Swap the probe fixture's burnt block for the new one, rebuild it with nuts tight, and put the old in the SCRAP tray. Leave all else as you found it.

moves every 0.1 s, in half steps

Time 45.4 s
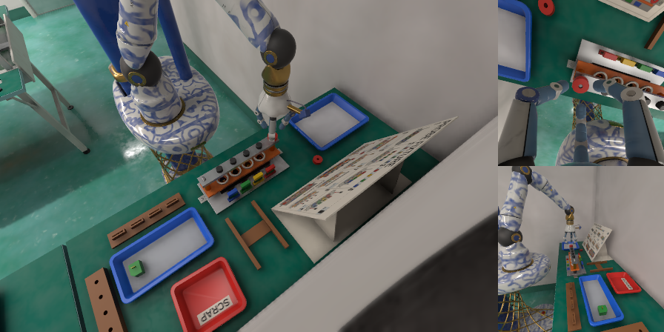C558 R512633363500600500407500464043t500470647i526515646m475515647e453524395

R500520500500520500500
R500524500500516500500e518508509
R500526500500510500500
R500524500
R498516499
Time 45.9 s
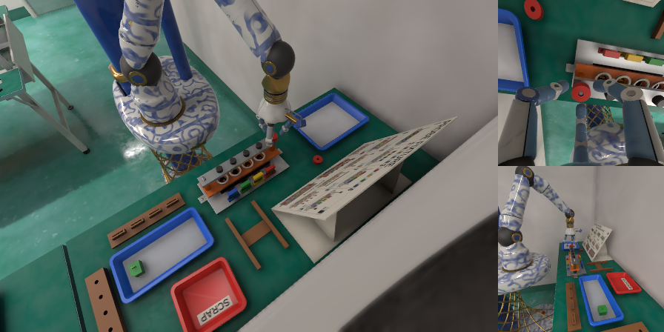C558 R512639363500600500403500476043t500470647i526515646m475515647e458526397

hold
hold
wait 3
Rt500506500i495498500m505497500
Rt500512500i491495500m510494500
Rt500512500i490494500m511494500
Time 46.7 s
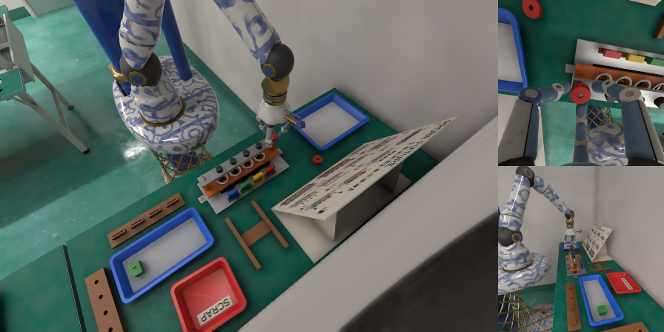C558 R512640363500600500403500476034t500476647i522513647m478512647e458526396

Rt500508500i490494500m507496500
Rt500502499i499499500m502498499
R500500500t500508496i493496496m509494495
Rt500513494i487492492m516491491
Rt500517492i482489489m519489488
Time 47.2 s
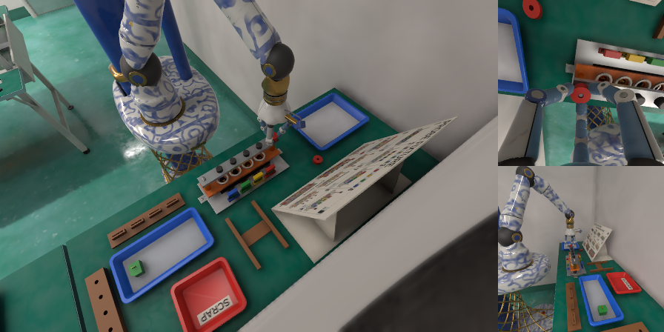C558 R512640363500600500403500476025t500480647i518511647m483511647e458527396

R500498500500476500500m519488489
R500498500500432500500m518488490
R500498500501402498500t500515493i484489491
R500496500501392498500
R500496500500392500500
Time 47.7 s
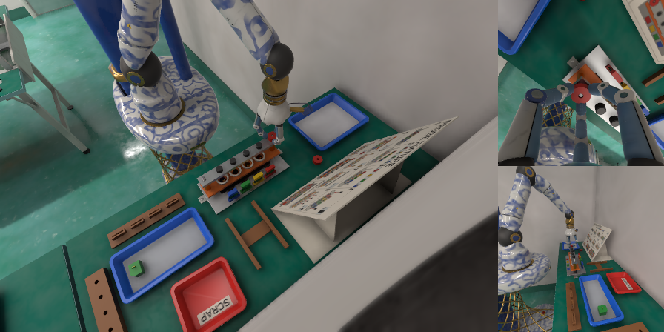C558 R512640363500600500445500417025t500480647i517511646m483510647e456526393

R500496500502392501500
R500496500502392501500
R500496500501392498500
R500496500501392498500
R500496500502392501500
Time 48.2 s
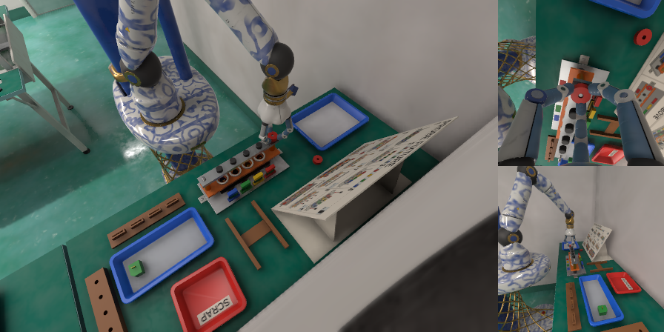C558 R512640363500600500542500409025t500480647i517511646m483510647e454525388

R500496500502392501500
R499496502502390499500
R499496502501390498500
R500496500500392500500
R500496500502394501500
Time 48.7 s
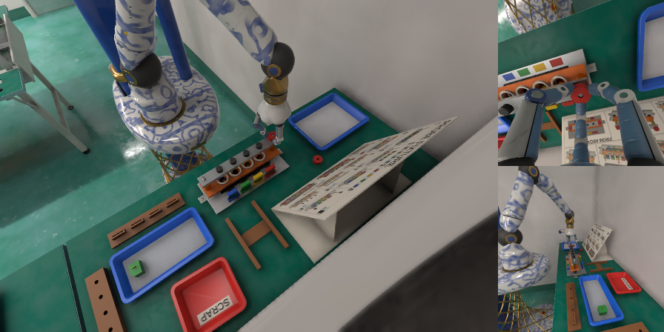C558 R512640363500600500599500489025t500480647i517511646m483510647e453525383

R500496500502392499500i485488491
R498496499501392498500
R498496499500392500500
R500496500502392501500
R500496500502392501500
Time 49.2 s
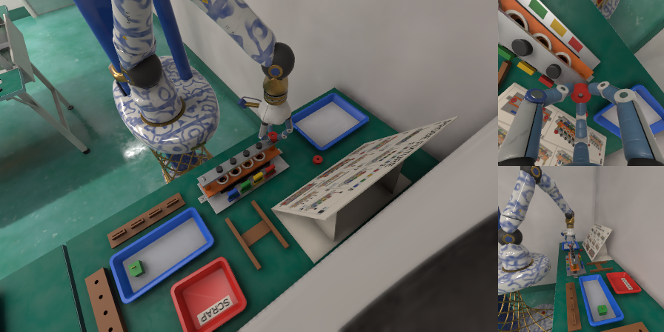C558 R512639363500600500561500579025t500480647i518511646m483510647e451526377

R500496500501392498500
R500496500501392498500
R498496499500390500500
R500496500500392500500e494502486
R500496500501392498500
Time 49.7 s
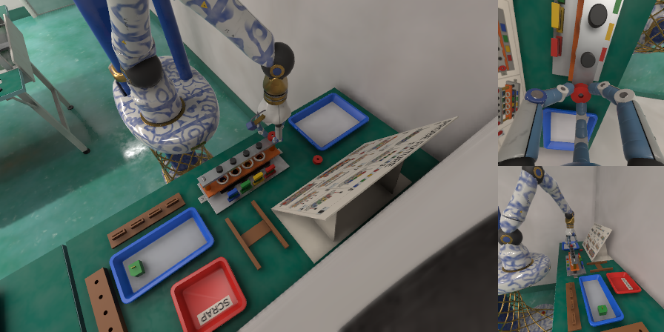C558 R512639363500600500464500593025t500480647i518511646m483510647e449527372

R500496500501390498500
R500496500500416500500
R500496500500460500500i484488490m517487490
hold
hold
Rt500512495i488490493m513490493
